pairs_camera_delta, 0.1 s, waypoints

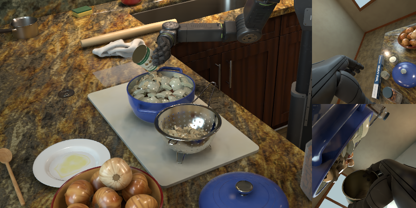R -24 -153 1614, -79 44 -43, 58 30 -76, 60, tips 15 5 105, 18 78 106, 3 77 105, -11 76 102, -23 73 92. L 379 -339 1079, 6 85 52, 30 -51 81, 81, tips 13 10 103, 18 -89 104, 3 -90 105, -11 -90 102, -24 -88 86. Camera 890, -5 -85 -52

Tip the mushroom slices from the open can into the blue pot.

R: position x=+0 y=+0 z=+0 rotation rx=+0.7 ry=+0.9 rz=-0.7 grip=-14 thumb thumb_x=+0 thumb_y=+33 thumb_z=-6 index index_x=+0 index_y=-16 index_z=+0 middle middle_x=+0 middle_y=-12 middle_z=-1 ring ring_x=+0 ring_y=-4 ring_z=+0 little little_x=+0 little_y=+1 little_z=+0 | L: position x=+0 y=+0 z=+0 rotation rx=+0.0 ry=+0.0 rz=+0.1
